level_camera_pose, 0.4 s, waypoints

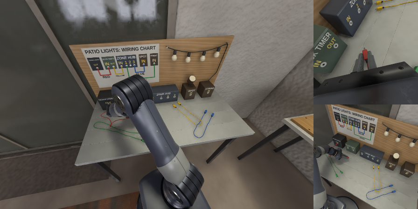R -139 584 522, 50 67 55, 73 1 -68, 14. Camera 660, -1 70 72, 100 1 0
R465646381550567555573501432014

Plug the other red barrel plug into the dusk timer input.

R454646386521568570596501470000
